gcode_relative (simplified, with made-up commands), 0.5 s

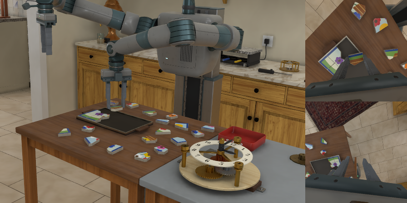R 618 -401 283, 0 0 -100, -46 -89 0, 53. L 478 -123 53, 0 0 -100, -79 61 0, 56. Base. Camera 1874 923 607, -82 -50 -29, -53 85 4

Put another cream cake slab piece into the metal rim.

T2 G91 G1 X48.3 Y11.4 Z0.4 A0.2 B0.1 C42.8 S51.7
